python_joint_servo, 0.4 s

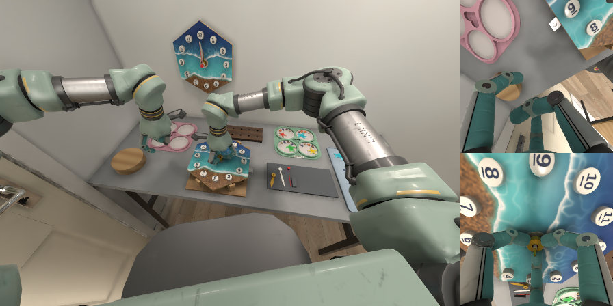R joints 96 14 -110 91 -109 85 -87, 505 -33 58, 0 0 -100, 73 -68 0, 18, tips 0 -19 132, 14 8 132, -14 9 132. L joints 104 31 -105 102 -122 105 -85, 519 177 151, 10 17 -98, -49 -85 -19, 46, tips 0 -29 102, 28 -16 147, -28 -16 147. Torso joints 378. Base. Camera 104 -11 559, 64 -10 -76, -15 -99 0
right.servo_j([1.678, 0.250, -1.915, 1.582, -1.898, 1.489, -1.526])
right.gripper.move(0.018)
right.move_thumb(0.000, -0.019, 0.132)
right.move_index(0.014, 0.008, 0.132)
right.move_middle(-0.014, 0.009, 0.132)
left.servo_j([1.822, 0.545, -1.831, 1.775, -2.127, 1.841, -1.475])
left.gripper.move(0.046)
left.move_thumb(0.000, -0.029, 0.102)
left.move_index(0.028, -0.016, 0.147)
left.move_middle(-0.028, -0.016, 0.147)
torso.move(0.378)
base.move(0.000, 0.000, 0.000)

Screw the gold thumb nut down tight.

right.servo_j([1.615, 0.275, -1.815, 1.592, -2.004, 1.591, -0.397])
right.gripper.move(0.003)
right.move_thumb(0.000, -0.013, 0.129)
right.move_index(0.007, 0.004, 0.128)
right.move_middle(-0.007, 0.002, 0.127)
left.move_thumb(0.000, -0.028, 0.102)
left.move_index(0.027, -0.016, 0.147)
left.move_middle(-0.028, -0.017, 0.147)
